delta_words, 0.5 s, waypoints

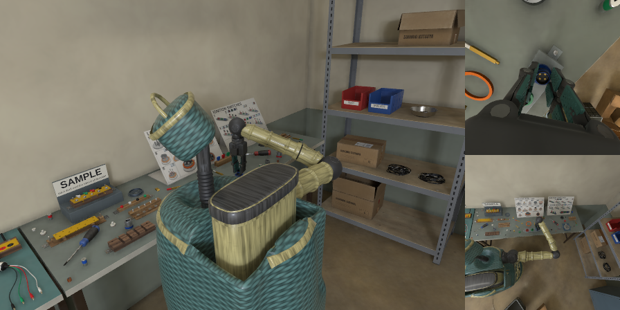R -3 681 1432, 0 100 0, 89 0 -45, 25. Base. Camera 735, -2 39 92, 100 6 0

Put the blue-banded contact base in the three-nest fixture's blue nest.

R left 3 down 11 near 3 tipaway 0 close 6 B500500500
